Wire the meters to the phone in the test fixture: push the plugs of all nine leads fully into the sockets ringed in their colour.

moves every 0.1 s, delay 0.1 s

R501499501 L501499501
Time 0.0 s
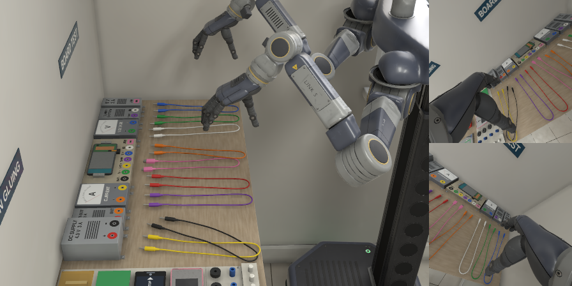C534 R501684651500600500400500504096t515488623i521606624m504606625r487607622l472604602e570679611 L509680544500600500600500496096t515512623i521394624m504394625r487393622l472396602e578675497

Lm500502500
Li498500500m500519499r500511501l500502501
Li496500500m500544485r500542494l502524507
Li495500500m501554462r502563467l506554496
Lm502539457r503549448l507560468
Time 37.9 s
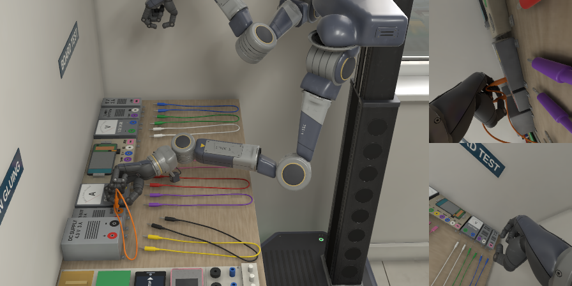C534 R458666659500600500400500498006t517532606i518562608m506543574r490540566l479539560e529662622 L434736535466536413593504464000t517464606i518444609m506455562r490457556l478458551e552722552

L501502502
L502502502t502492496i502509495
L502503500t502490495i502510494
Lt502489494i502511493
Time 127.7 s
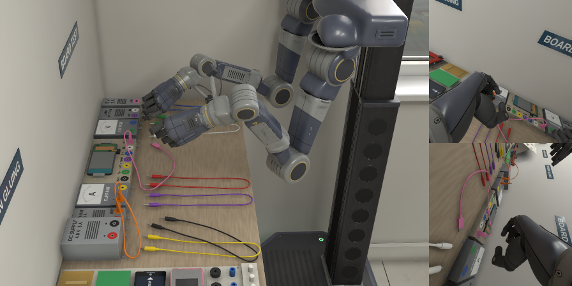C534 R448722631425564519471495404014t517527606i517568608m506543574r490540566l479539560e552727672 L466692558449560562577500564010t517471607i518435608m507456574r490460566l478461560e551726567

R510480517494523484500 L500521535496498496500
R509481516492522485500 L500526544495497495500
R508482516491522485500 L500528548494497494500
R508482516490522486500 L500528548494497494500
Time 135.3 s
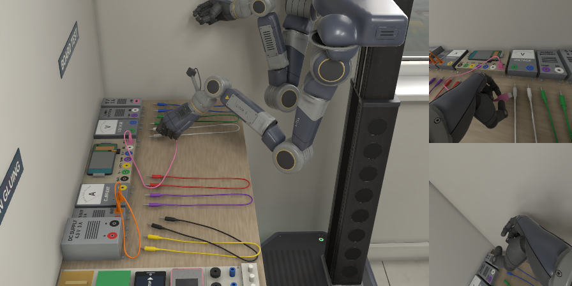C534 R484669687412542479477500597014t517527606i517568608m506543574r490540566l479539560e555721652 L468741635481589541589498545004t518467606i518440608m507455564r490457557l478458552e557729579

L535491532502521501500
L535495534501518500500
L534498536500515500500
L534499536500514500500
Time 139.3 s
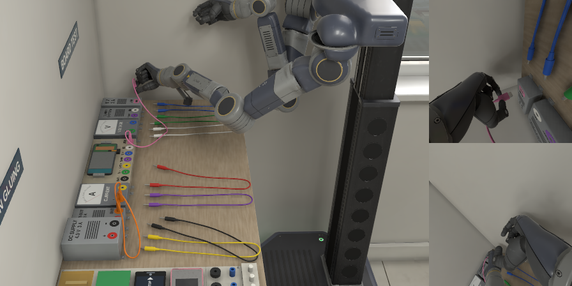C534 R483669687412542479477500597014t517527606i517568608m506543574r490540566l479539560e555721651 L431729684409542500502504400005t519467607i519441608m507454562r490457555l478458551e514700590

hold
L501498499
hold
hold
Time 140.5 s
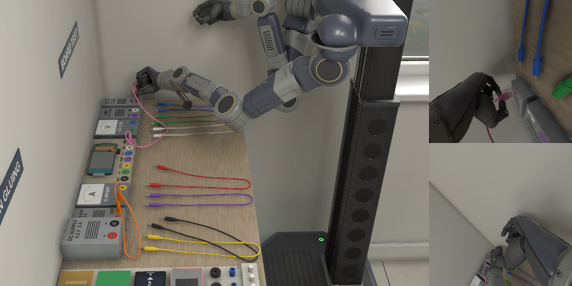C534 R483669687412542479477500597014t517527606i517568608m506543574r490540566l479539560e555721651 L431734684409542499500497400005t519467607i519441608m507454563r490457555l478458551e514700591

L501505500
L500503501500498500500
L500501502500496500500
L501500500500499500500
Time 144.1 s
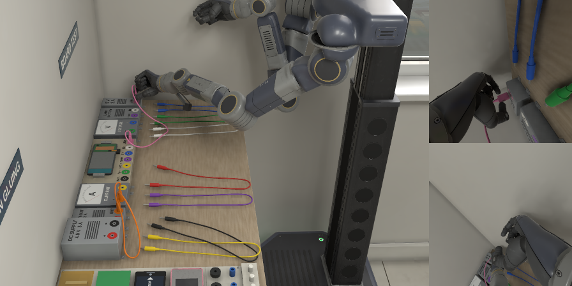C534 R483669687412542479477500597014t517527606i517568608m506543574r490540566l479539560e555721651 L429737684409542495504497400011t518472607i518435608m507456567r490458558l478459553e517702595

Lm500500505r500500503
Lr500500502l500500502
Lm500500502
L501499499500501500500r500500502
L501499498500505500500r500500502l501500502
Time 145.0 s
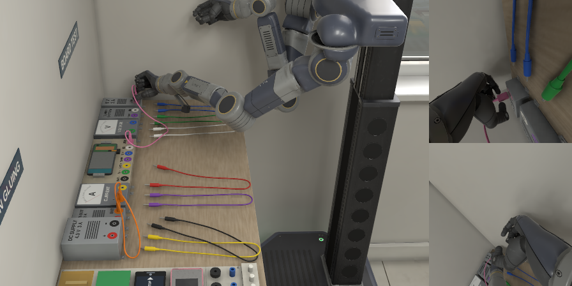C534 R483669687412542479477500597014t517527606i517568608m506543574r490540566l479539560e555721651 L430737684409542500499497400011t518472606i518435608m507457574r490459565l479460559e515701593

hold
L501499499t500495500i500505500
hold
Li501505500
Lt500499500i501505500
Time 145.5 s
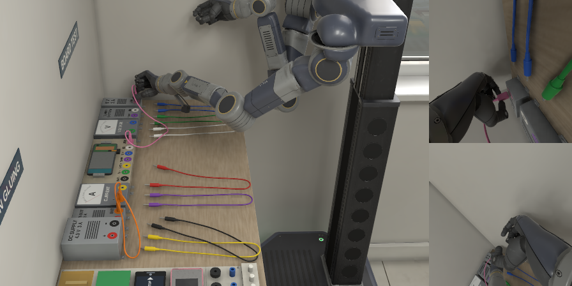C534 R483669687412542479477500597014t517527606i517568608m506543574r490540566l479539560e555721651 L430737684409542500499497400005t518468607i518439608m507457574r490460566l479460559e515701592

Lt500496497i501507496m500500499r500500499
Lt502486492i503514491m500500497r500500497l500500498
Lt503478486i505520485
Lt503478487i503522485m500500497r500500497l501500497
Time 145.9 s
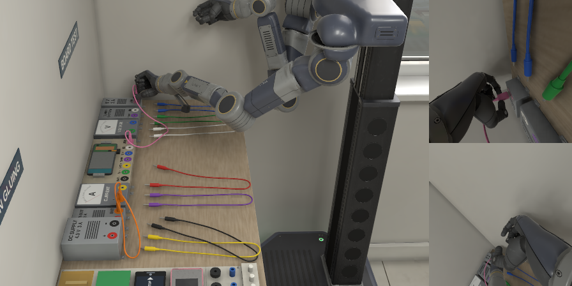C534 R483669687412542479477500597014t517527606i517568608m506543574r490540566l479539560e555721651 L430736684409542500499497400002t518467605i522441607m507457572r490460564l479460558e515701592

L501501499t502478487m500500497r500500497
L501503499i504521486m500500497r500500497l501499498
L501505499m500500497r500500497l500500498
L501508499m500500497l500500498
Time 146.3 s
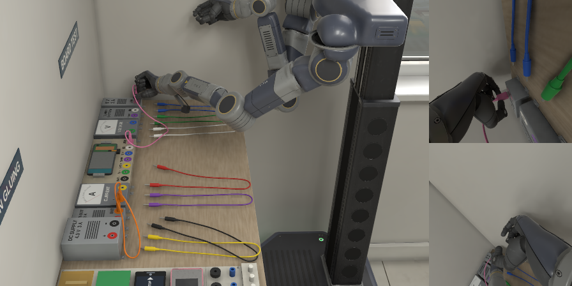C534 R483669687412542479477500597014t517527606i517568608m506543574r490540566l479539560e555721651 L429737684409542500498497400001t517466605i518442607m507457568r490460561l479460555e515701593

L501510498m500500497r500499497l500500498
L501512497499500500500
L500514497m500499498l500499498
L500514496
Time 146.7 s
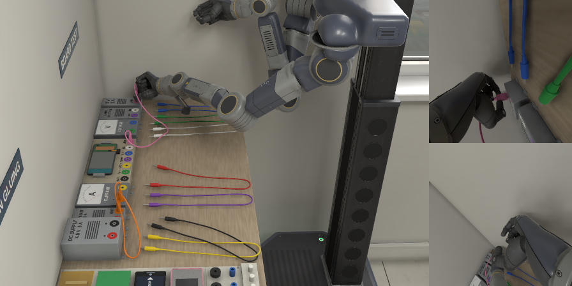C534 R484669687412542479477500597014t517527606i517568608m506543574r490540566l479539560e555721652 L430739685409541501498498400001t514464604i518441607m507456565r490459557l479460552e516701594

L500513496m500499498r499499499
L500513496
L500511496
L500505496r500499499l500499499
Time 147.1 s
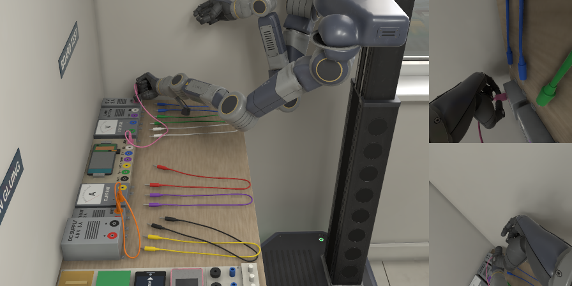C534 R484669687412542479477500597014t517527606i517568608m506543574r490540566l479539560e555721652 L430739685409541501498498400001t513464604i518441607m507455563r490458557l478459552e516702594

L500501496
hold
hold
hold
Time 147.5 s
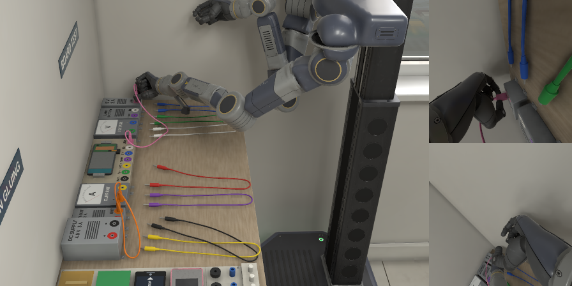C534 R483669687412542479477500597014t517527606i517568608m506543574r490540566l479539560e555721651 L430738685409542501498497400001t514464604i518441608m507455563r490457556l478458551e516701593

L500504496501500500500
L500507495503500500500
L500508494504499500500
L501510495503499500500
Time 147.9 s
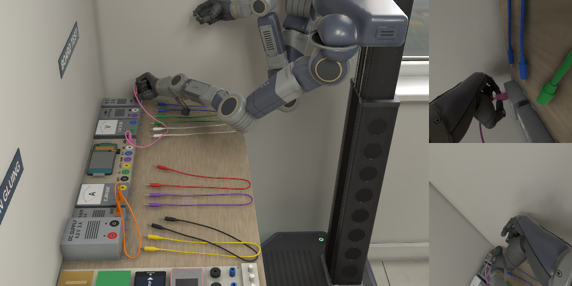C534 R484669687412542479477500597014t517527606i517568608m506543574r490540566l479539560e555721651 L430739684409541503498501400001t514464604i518441608m507455563r490457556l478458551e517703593

L500511495
L500511495
L500511495500499499500
hold
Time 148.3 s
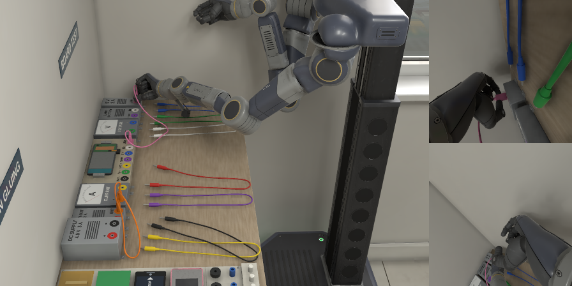C534 R484669687412542479477500597014t517527606i517568608m506543574r490540566l479539560e555721652 L430739684409541504498504400001t514464604i518441608m507455563r490457556l478458551e519705594

hold
L500512494500499500500
L499513493
L499514493500499499500
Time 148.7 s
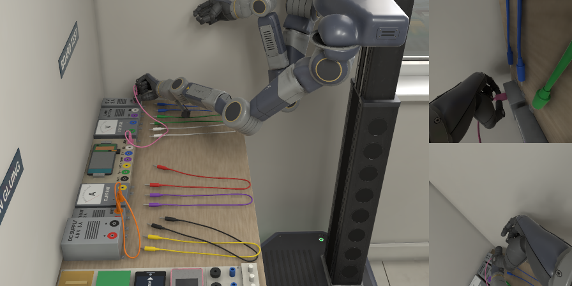C534 R484669687412542479477500597014t517527606i517568608m506543574r490540566l479539560e555721652 L430739684409540504498506400001t513464604i518441608m507455563r490457556l478458551e520706594

L500515493500499499500
L500516494
hold
hold
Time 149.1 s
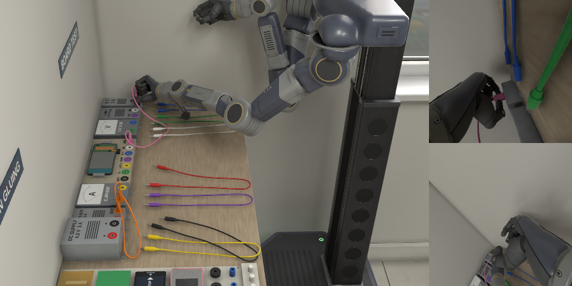C534 R484669687412542479477500597014t517527606i517568608m506543574r490540566l479539560e555721652 L429740684409541505498507400001t514464604i518441608m507455563r490457556l478458551e521706594

hold
L500509496
L501507497499499500500
L501505498
L501503499500500500500
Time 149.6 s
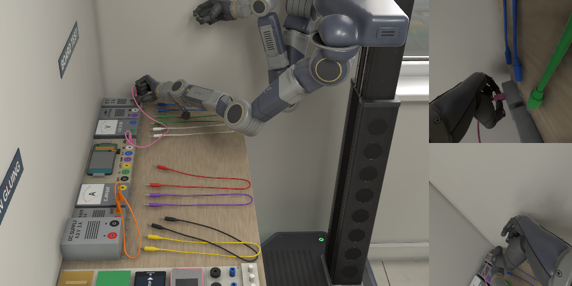C534 R483669687412542479477500597014t517527606i517568608m506543574r490540566l479539560e555721651 L429740684409541505498507400001t514464604i518441608m507455563r490457556l478458551e521707594

L501503499
hold
hold
L501502499t503489495i503513494
L501500499t499500500i500501500
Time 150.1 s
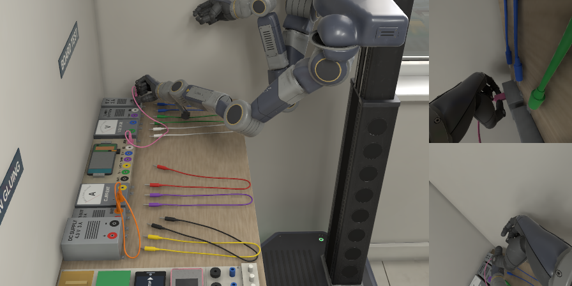C534 R483669687412542479477500597014t517527606i517568608m506543574r490540566l479539560e555721651 L429740684409541505498508400001t515464604i518441608m507455563r490457556l478458551e521707594

Lt499502500i498499500
L502501500t499503501i496498499
L507495500t500504501i499498499
L514489499t501507500i499494499m500501503r500501502l500501501
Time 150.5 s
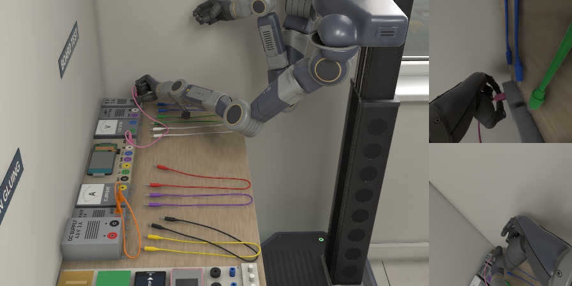C534 R483669687412542479477500597014t517527606i517568608m506543574r490540566l479539560e555721651 L430740684409541505498507400005t514467605i519438609m507455563r490457556l478458551e521707594

L515481498t502507500m500501506r500503503l501503503
L513477498t502503501i499496500m500500506r500502506l500501504
L508481499m499500506l500501503
L505489500m499500505r500500503l501501505
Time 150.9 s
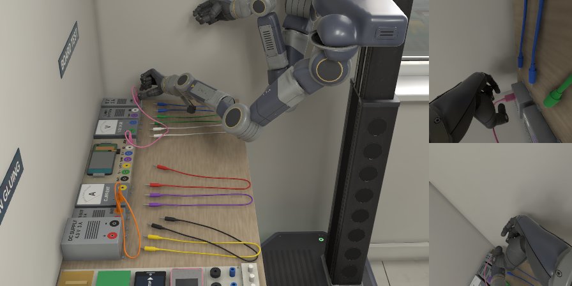C534 R483669687412542479477500597014t517527606i517568608m506543574r490540566l479539560e555721651 L435732683409541505498507400015t516474606i517432608m507456569r490460561l478460554e519707587

Lt501500500m500500504r500500502
Lr500500502l501500504
L501499500r500500502l500500502
Lm500500501r500500502
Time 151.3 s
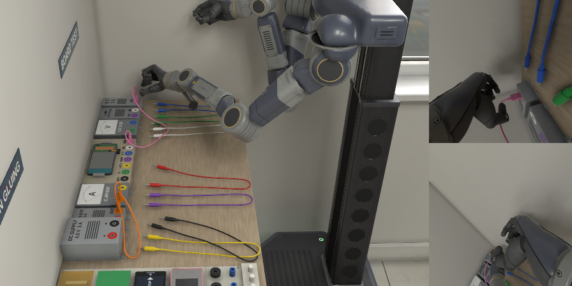C534 R483669687412542479477500597014t517527606i517568608m506543574r490540566l479539560e555721651 L436730683409541505498507400014t517473606i517432608m506456574r490460564l479461559e519706587

Rt500504500i500496500 L502498498500499499500r500500502
Rt500503499i500497499r500500499 L505492492500497497500
R500501499t501510496i502490495m500500498r500500497l500500498 L510485484500493494500
R496507496500497499500t500502500i500498500m500500501r500499500l501500500 L515478474501489490500
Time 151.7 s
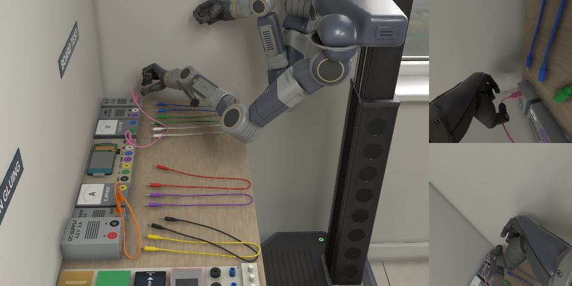C534 R483669687412542479477500597007t518531605i518563606m507543573r490540565l478539559e555721652 L438727680411545500504507400014t517473606i517432608m506456574r490460566l479461560e518706584

R490515492500494499500t501507497i502492497m500500499r500500499l501500499 L518475467501486486500
R483524489501492498500t500497502i500502502m500500501r500500501l500500501 L515478464502483484500
R479530487501489497500t500502499i500496499m500500499r500501500l500501500 L511482463504481482500
R477533486501488497500t499496502i498504502m500500501r500500501l500500501 L508486463505480482500
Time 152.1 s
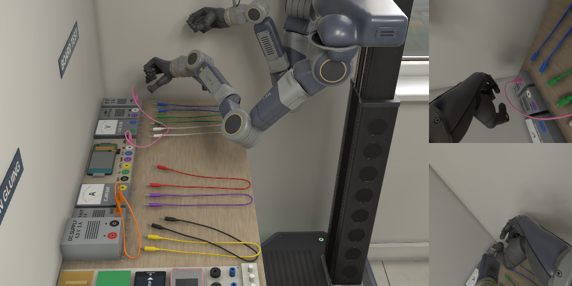C534 R477677683415545471468500595002t518534605i519559606m507543573r490540565l479539559e560725659 L444719666423562485525507403014t517473606i517432608m506456574r490460566l479461560e519707580

R476533485501488498500i499503502 L506487463506480483500
R476533485501488498500 L506488462507480483500
R478532485501488498500t500499501 L506488462509480483500
R481527487501490498500 L505488462510480484500
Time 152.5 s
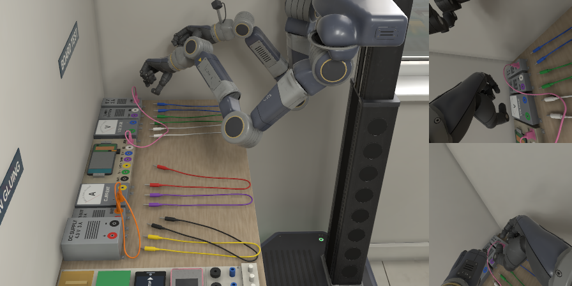C534 R467692676424548457451500587006t517532606i518562608m507543574r490540566l479539560e567729671 L448715650448581473553506415014t517473606i517432608m506456574r490460566l479461560e519707578

R485521490501492499500 L505487461511480485500
R490514493500495500500 L505488461512480486500
R494509495500497500500 L506489460513481487500
R498504497 L507489460514481489500
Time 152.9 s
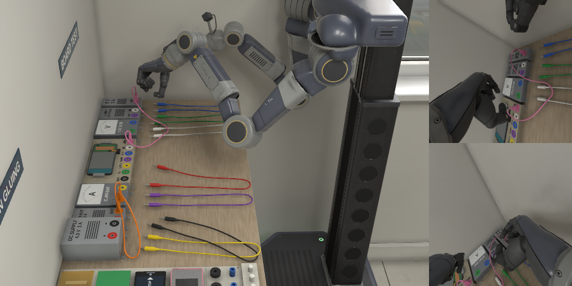C534 R461701672429550450442501582006t517531607i518562608m507543574r490540566l479539560e570730675 L450710633475594477577505436014t517473606i517432608m506456574r490460566l479461560e519707576

L506489460514481490500e504502487
R501499499 L507489460515481491500
L507489460516481492500
L507490460517481493500
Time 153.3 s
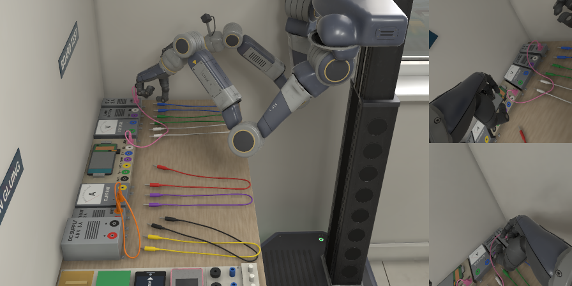C534 R460701672430550449442500581006t517531607i518562608m507543574r490540566l479539560e570730675 L454706616493600496592504461014t517473606i517432608m506456574r490460566l479461560e521709571

L508490460517481494500
L509490460517481496500
L509490460517481497500
L509490460518481498500
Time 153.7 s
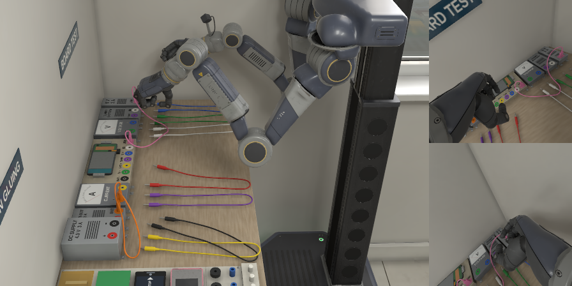C534 R460701671430550449442500581006t517531607i518562608m507543574r490540566l479539560e570730675 L457702599499598521599503491014t517473606i517432608m506456574r490460566l479461560e527713567

L509491460518481500500
L510491460518481501500
L510491461518481502500
L510491461517481504500
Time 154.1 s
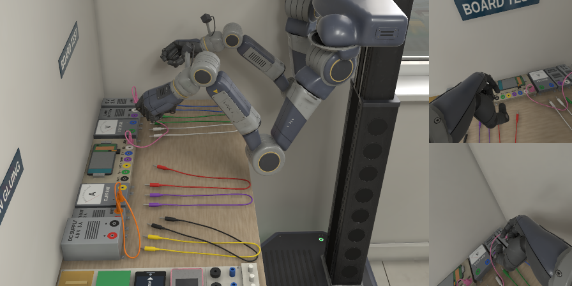C534 R460701671430550449442500581006t517531607i518562608m507543574r490540566l479539560e570730675 L460697583489588546598502520014t517473606i517432608m506456574r490460566l479461560e533717564

L511492461517481506500
L512492462516481507500
L511492464515482507500
L509493469513485507500
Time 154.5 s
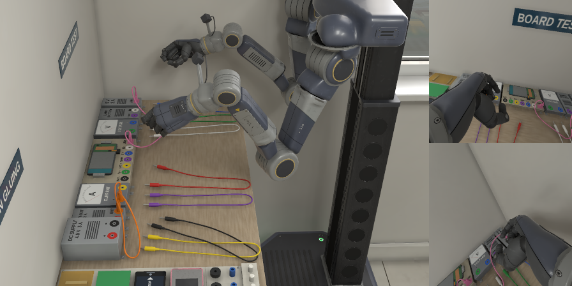C534 R460701671430550449442500581006t517531607i518562608m507543574r490540566l479539560e570730675 L464693564463570561586501551014t517473606i517432608m506456574r490460566l479461560e544723565

L508495476510488506500
L506496484507491505500
L504497490504494503500
L502498495502497501500
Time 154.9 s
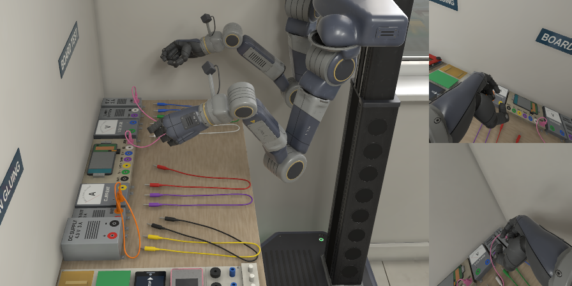C534 R460701671430550449442500581006t517531607i518562608m507543574r490540566l479539560e570730675 L466691556450560563578500563014t517473606i517432608m506456574r490460566l479461560e548725567

hold
hold
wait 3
R501499501 L501500502
hold
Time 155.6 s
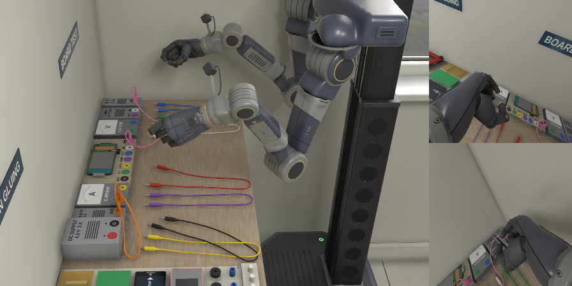C534 R460701671430550449442500581006t517531607i518562608m507543574r490540566l479539560e570730675 L466690556449559563577500563014t517473606i517432608m506456574r490460566l479461560e548725567

hold
hold
B500502500
B500509500
B500519500
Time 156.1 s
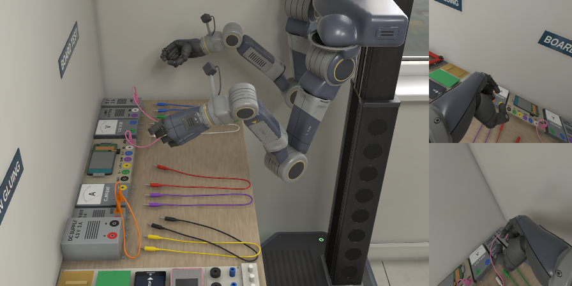C534 R460701671430550449442500581006t517531607i518562608m507543574r490540566l479539560e569730675 L466690556449559562577500563014t517473606i517432608m506456574r490460566l479461560e548725566

B500529500
B500538501
B500546501
B500553501
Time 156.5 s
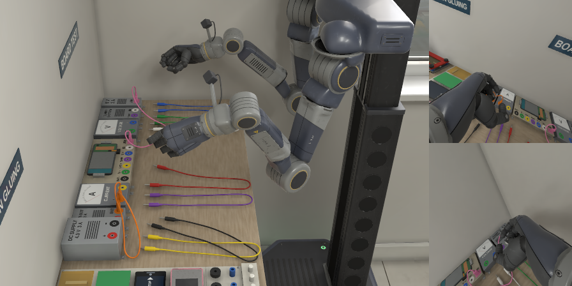C534 R460701654430550449441500581006t517531607i518562608m507543574r490540566l479539560e570730658 L466691539449559562577500563014t517473606i517432608m506456574r490460566l479461560e549725549

B500558500
B500561500
B500562501
B500563501
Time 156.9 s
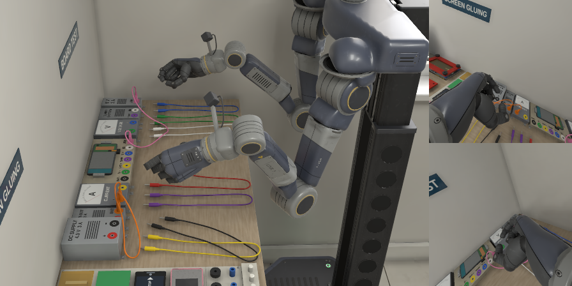C534 R461701628430550449441500581006t517531607i518562608m507543574r490540566l479539560e570730631 L467691512449559562577500564014t517473606i517432608m506456574r490460566l479461560e549725523

B500562501
B500560501
R502499501500499500500 B500555501
B500549500
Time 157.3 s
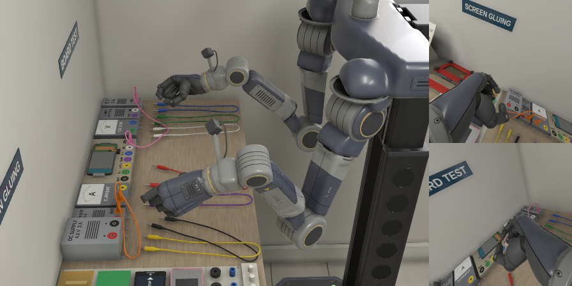C534 R461701600430550449441500580006t517531607i518562608m507543574r490540566l479539560e571730605 L467691485449559562577500564014t517473606i517432608m506456574r490460566l479461560e550725497

R501500503 B500542500
B500534500
B500525500
B500515500
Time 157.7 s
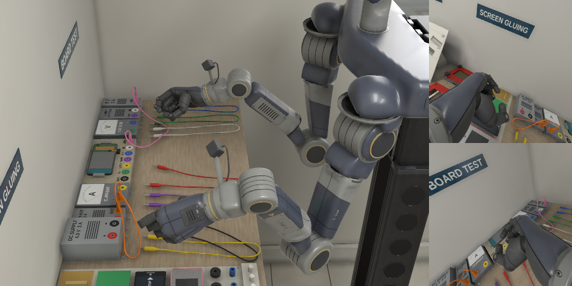C534 R462701585430550449440500580006t517531607i518562608m507543574r490540566l479539560e571730590 L468691469449559562577500564014t517473606i517432608m506456574r490460566l479461560e550725481

R501500503
hold
hold
hold
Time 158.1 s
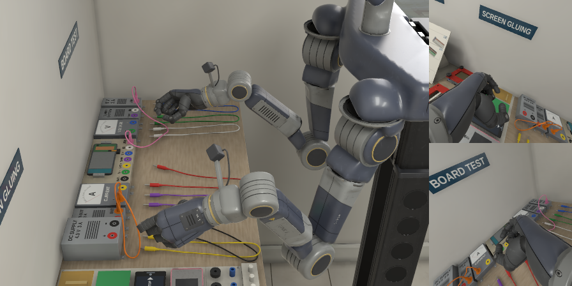C534 R462701585430550448441500580006t517531607i518562608m507543574r490540566l479539560e571730588 L468690469449559562577500564014t517473606i517432608m506456574r490460566l479461560e550725480

hold
hold
hold
hold
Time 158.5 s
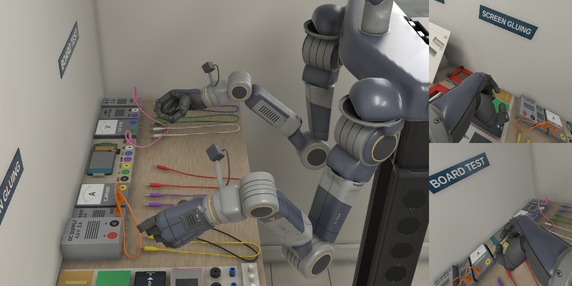C534 R462701584431550448440500580006t517531607i518562608m507543574r490540566l479539560e571730588 L468691468449559562577500564014t517473606i517432608m506456574r490460566l479461560e550725480

R501500503
R502504512501503498500
R503508524502506496500
R504512536503508495500
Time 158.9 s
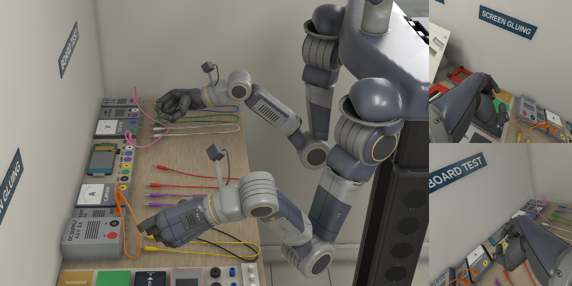C534 R462703589430553452444501583006t517531607i518562608m507543574r490540566l479539560e571730588 L468691469449559562577500564014t517473606i517432608m506456574r490460566l479461560e550725480

R505516545504510493500
R505518550505511492500
R504517549504511492500
R504517549504512492500
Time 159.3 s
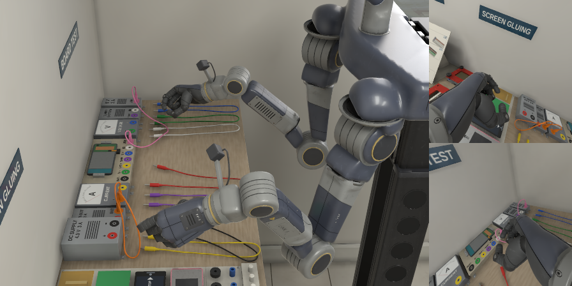C534 R463710607430562465456501590006t517531607i518562608m507543574r490540566l479539560e570730589 L468691469449559562577500564014t517473606i517432608m506456574r490460566l479461560e550725480

R504517549503512491500
R504517549503512491500
R504518549503511492500
R504519547502511492500e476494490
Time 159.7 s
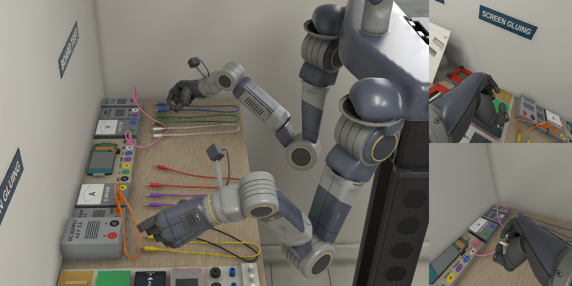C534 R465718629434572480472501596006t517531607i518562608m507543574r490540566l479539560e563729585 L468691469449559562577500564014t517473606i517432608m506456574r490460566l479461560e550725480

R504520546501511492500
R503524543501509493500
R503528539501507495500
R503526531501505497500
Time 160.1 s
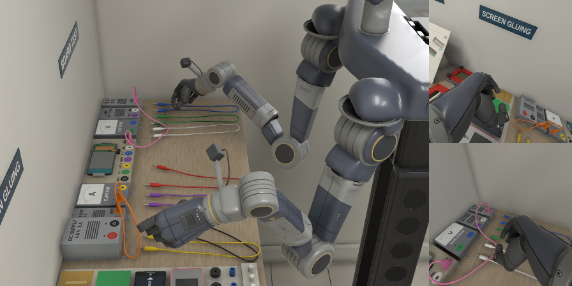C534 R467730651441580490487502599006t517531607i518562608m507543574r490540566l479539560e553726583 L468691469449559562577500564014t517473606i517432608m506456574r490460566l479461560e550725480

R503520523501504498500
R502513515501503498500
R501508509
R501503504
